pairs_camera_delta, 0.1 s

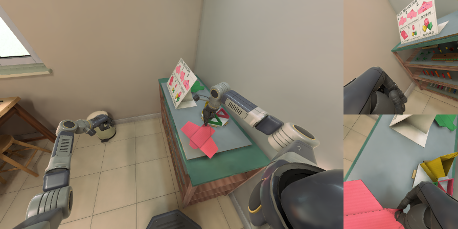R 207 57 709, -1 96 29, 3 -29 96, 0, tips 16 47 123, 16 58 124, 6 45 63, -10 43 56, -22 42 51. L -386 75 757, 21 48 85, -35 85 -40, 0, tips 21 -44 80, 17 -48 124, 6 -43 75, -10 -40 66, -22 -39 59. Base. Camera 674, 0 -72 -70

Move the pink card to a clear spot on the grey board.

R: position x=+0 y=+25 z=+31 rotation rx=+9.2 ry=+0.2 rz=-0.2 grip=+1 thumb thumb_x=+2 thumb_y=+13 thumb_z=-5 index index_x=+1 index_y=-10 index_z=-4 middle middle_x=+0 middle_y=-1 middle_z=+1 ring ring_x=+0 ring_y=-1 ring_z=+0 little little_x=+0 little_y=+0 little_z=+0 | L: position x=+0 y=+0 z=+0 thumb thumb_x=+0 thumb_y=+0 thumb_z=+0 index index_x=+0 index_y=+0 index_z=+0 middle middle_x=+0 middle_y=+0 middle_z=+0 ring ring_x=+0 ring_y=+0 ring_z=+0 little little_x=+0 little_y=+0 little_z=+0 | base forward=+0 left=+0 turn_left=+0.0
